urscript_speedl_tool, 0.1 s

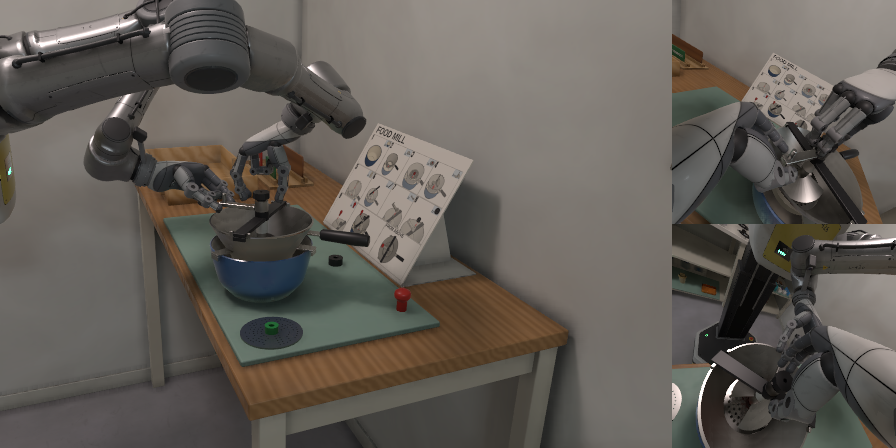R -129 348 1126, 0 100 1, -97 -1 26, 50, tips 13 18 134, 26 84 135, 7 84 135, -11 44 71. L -209 377 1154, 77 50 -39, -45 0 -89, 13, tips 15 -30 134, 16 -71 136, 7 -47 80, -11 -43 71. Base. Camera 560, 1 34 94, 100 -4 0

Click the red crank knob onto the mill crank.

speedl(in_tool([-0.004, 0.000, 0.000, 0.05, -0.09, -1.95]), a=5) # right
rq_move(133) # right
set_thumb([0.000, 0.000, 0.000]) # right
set_index([0.000, 0.000, 0.000]) # right
set_middle([0.000, 0.000, 0.000]) # right
set_ring([0.000, 0.000, 0.000]) # right
speedl(in_tool([-0.033, -0.005, 0.024, 0.00, 0.00, 0.00]), a=5) # left
rq_move(222) # left
set_thumb([0.000, 0.000, 0.000]) # left
set_index([0.000, 0.000, 0.000]) # left
set_middle([0.000, 0.000, 0.000]) # left
set_ring([0.000, 0.000, 0.000]) # left
set_base([0.000, 0.000, 0.00])
